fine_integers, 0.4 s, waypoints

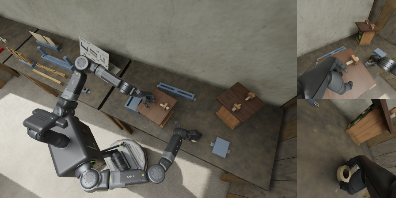R 650 -305 26, -4 -25 -97, 98 -17 0, 47, tips 17 22 124, 23 85 128, 4 82 125, -9 40 60, -21 40 54. L 500 -10 295, -9 -59 -80, -95 -17 24, 17, tips 15 -24 124, 15 -69 126, 6 -43 74, -10 -40 66, -21 -39 60. Base. Camera 352 -436 1251, 15 44 -89, 83 -54 -13
65031,-30500,2627,22688,19055,-2904,4658,1745,2180,12394,2250,8509,12776,420,8167,12544,-948,3994,5994,-2076,3998,5390,50000,-1042,29543,20156,-15541,4088,1718,1536,-2409,12431,1528,-6947,12586,640,-4307,7409,-983,-3982,6587,-2143,-3872,5957,0,0,0

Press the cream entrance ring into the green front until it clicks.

63631,-30953,6007,22629,19004,-3002,3209,1645,5680,11094,2250,7609,12776,499,5221,11546,-948,4094,5694,-2068,3981,5280,49968,-1043,28189,20089,-15577,4169,1736,1529,-2382,12454,1523,-6907,12580,636,-4309,7388,-988,-4031,6599,-2101,-3923,5923,2,-10,0
